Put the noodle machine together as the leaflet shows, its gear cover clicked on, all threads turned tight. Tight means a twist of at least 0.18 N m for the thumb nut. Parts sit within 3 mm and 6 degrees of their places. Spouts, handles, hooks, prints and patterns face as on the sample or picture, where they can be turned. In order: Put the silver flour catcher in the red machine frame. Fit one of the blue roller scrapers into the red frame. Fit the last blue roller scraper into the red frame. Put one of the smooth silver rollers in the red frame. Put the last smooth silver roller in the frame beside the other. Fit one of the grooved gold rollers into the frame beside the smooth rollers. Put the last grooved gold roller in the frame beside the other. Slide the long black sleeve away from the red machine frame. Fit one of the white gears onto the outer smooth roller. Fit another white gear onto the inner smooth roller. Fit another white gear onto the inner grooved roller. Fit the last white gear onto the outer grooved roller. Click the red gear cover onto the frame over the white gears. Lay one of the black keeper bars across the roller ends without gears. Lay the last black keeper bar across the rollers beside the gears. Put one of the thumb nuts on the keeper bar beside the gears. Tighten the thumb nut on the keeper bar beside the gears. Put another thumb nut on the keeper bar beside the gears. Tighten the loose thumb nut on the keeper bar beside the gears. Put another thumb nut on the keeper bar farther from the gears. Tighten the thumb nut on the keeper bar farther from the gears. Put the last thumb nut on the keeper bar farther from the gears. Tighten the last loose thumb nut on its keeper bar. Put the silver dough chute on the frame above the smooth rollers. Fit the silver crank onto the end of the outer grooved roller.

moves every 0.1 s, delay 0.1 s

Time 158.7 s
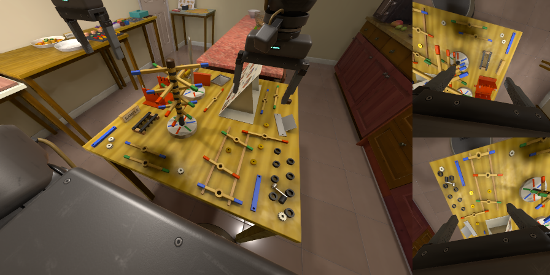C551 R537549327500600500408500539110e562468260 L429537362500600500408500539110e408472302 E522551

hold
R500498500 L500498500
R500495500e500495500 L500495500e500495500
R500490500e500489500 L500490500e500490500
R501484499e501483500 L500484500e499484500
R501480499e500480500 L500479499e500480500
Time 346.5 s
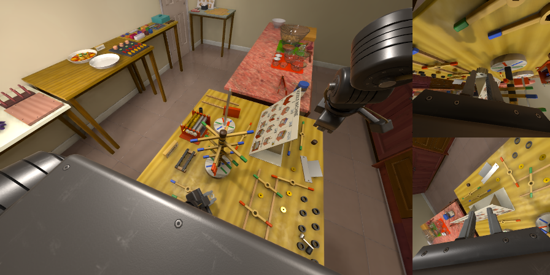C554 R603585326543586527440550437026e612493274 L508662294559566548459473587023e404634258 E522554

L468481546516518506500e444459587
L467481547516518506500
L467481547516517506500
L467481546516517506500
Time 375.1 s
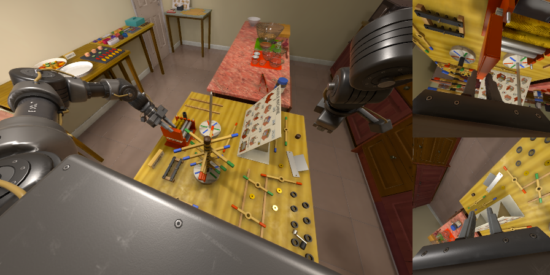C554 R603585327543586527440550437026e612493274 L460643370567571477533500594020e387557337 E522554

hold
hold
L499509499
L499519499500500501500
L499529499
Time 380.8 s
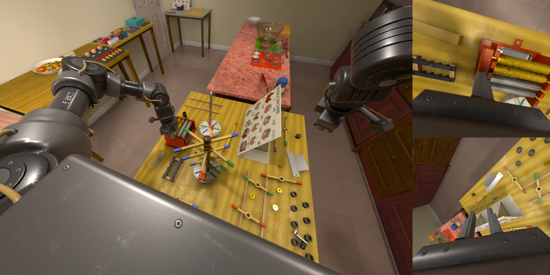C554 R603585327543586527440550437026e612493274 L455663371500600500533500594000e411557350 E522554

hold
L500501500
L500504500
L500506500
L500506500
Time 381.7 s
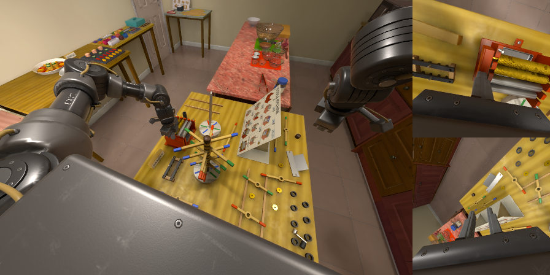C554 R603585327542586528440550438026e611493275 L455665372500600501533499594000e411558351 E522554

L499513500
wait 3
L499513500
L499516500
L499518500
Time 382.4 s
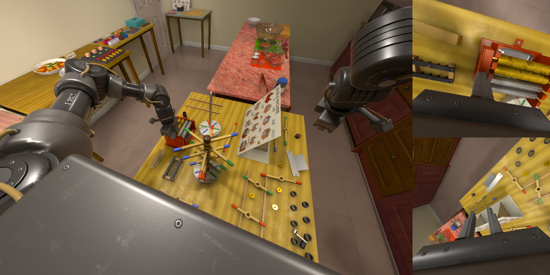C554 R603585327542586528440550438026e611493275 L455665372500600501533499594000e411559351 E522554

L499521500
hold
hold
hold
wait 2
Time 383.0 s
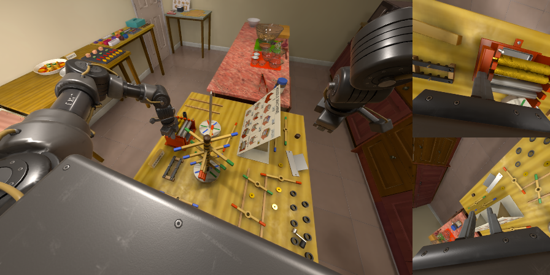C554 R603585327542586528440550438026e611493276 L455665373500600501533499594000e411559352 E522554

hold
L499514500
L499506500
L499498500
L499491500
L500486500
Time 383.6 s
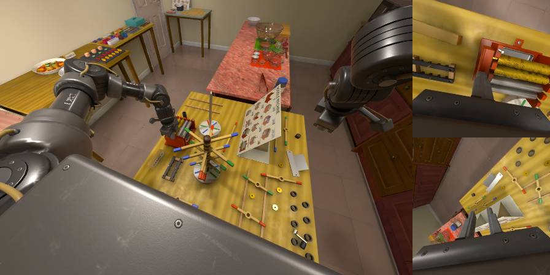C554 R603585326542586527440549437026e612493273 L454664371500600500533500594000e410557349 E522554

L500484498
L500489498
hold
hold
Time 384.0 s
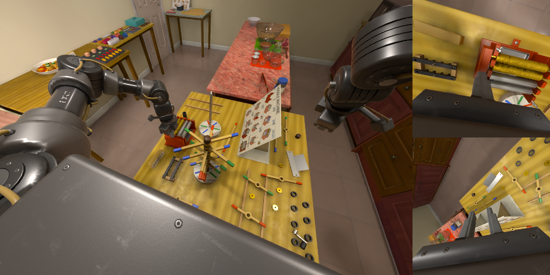C554 R603584327543586527440550438026e612493274 L454659371500600500533500594000e409555350 E522554

hold
hold
L505507498e508502503
L509513497
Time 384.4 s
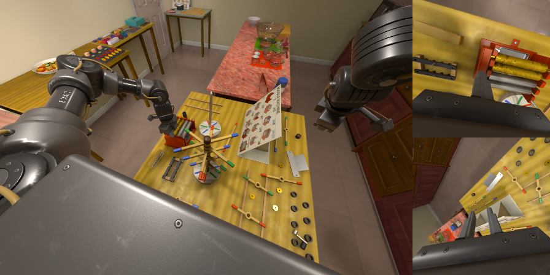C554 R603585327543586527440549437026e612493273 L454659371500600500533500594000e409555349 E522554

L509514498
L504511500
L501507501
L499505500
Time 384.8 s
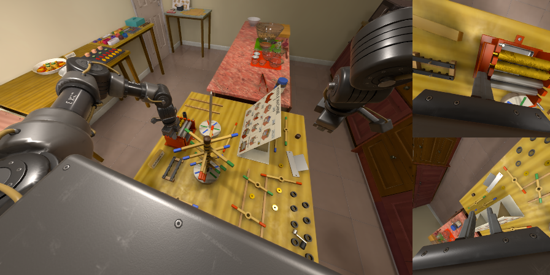C554 R603585327542586527440549437026e611493274 L457665371500600500533500594000e413558350 E522554

hold
L497502500
hold
L496503500
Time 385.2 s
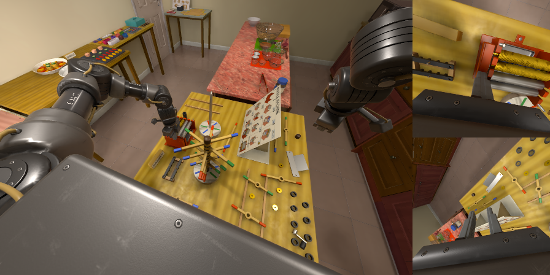C554 R603585327542586527440550437026e612493274 L457665371500600500533500594000e413559351 E522554

hold
hold
hold
L498502500
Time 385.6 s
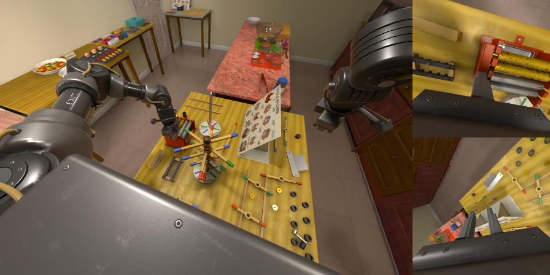C554 R603585327542586527440550437026e611493274 L456665371500600500533500594000e412558350 E522554

hold
hold
L498503500
L498504500
L498505500
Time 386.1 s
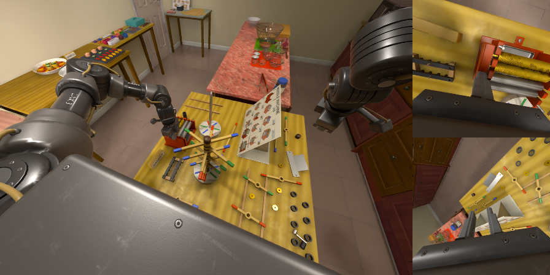C554 R603585327542586527440550437026e611493274 L456665371500600500533500594000e412558350 E522554

L498507500
L498509500
L498510500
hold
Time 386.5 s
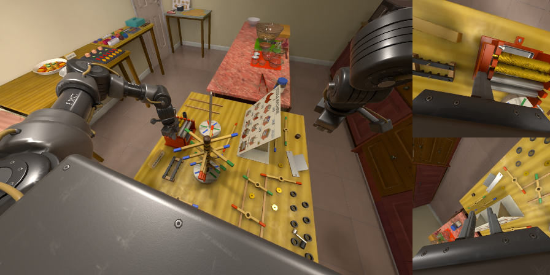C554 R603585327542586528440550438026e611493275 L456665372500600501533499594000e412559351 E522554

hold
hold
L498502500
L498494500
L498486500
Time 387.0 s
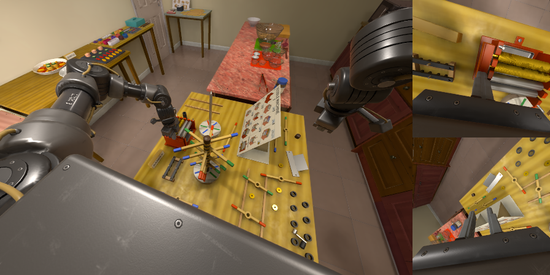C554 R603585327542586527440550437026e611493275 L456665371500600500533500594000e412559351 E522554

L500479500
L500479499
L501482499
L500490500
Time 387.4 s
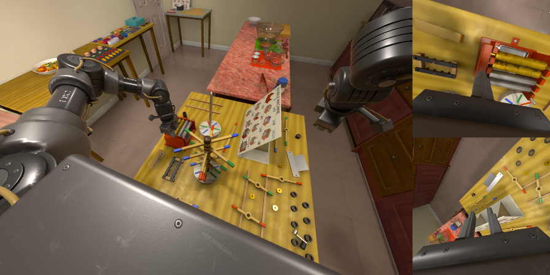C554 R603585327543586527440550438026e612493274 L456657371500600500533500594000e410554350 E522554

hold
hold
L500501500
hold
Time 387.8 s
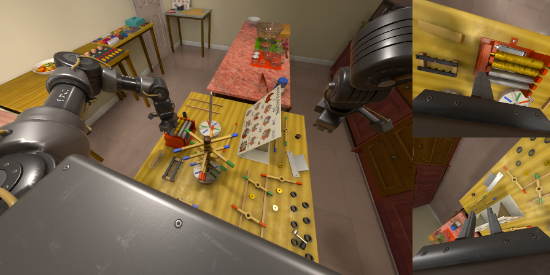C554 R603585327543586527440549437026e612493274 L456656371500600500533500594000e410554349 E522554

hold
hold
L501500499
hold
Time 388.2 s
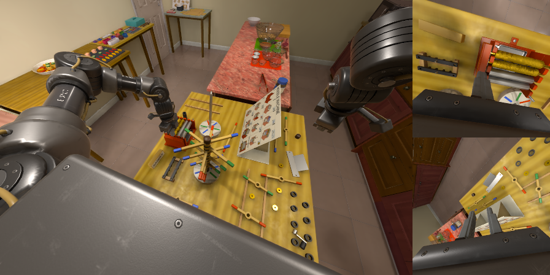C554 R603585327542586527440550437026e612493274 L456656371500600500533500594000e409554350 E522554

hold
hold
L500499500
hold
L500500500499500498530
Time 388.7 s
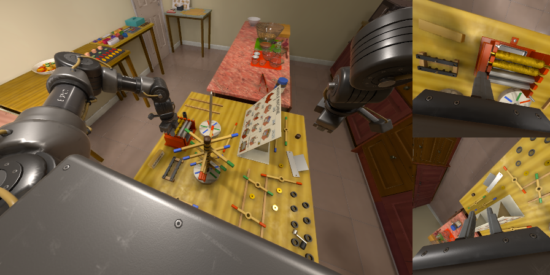C554 R603585327543586527440550437026e612493274 L456656371500600500533500594000e410554350 E522554

L501502500498500494500
L502503499496500489500
L502504499495500486500
L502504499494500483500e479506490
